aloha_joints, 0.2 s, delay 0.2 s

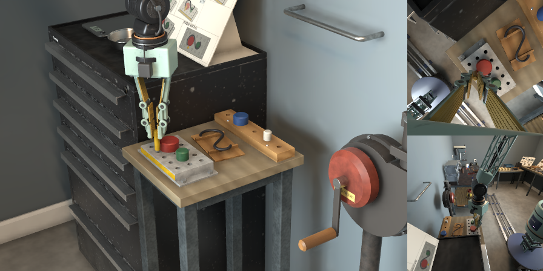R joints -3 39 117 0 24 -42, 709 31 65, 0 0 -100, 71 -71 0, 14. Torso joints 143. Camera -7 -1423 858, 45 77 -45, 85 -52 -3
[-0.045, 0.685, 2.034, 0.000, 0.424, -0.741, 0.08, 0.143]

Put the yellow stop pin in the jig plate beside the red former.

[-0.046, 0.693, 2.037, 0.000, 0.410, -0.741, 0.04, 0.143]
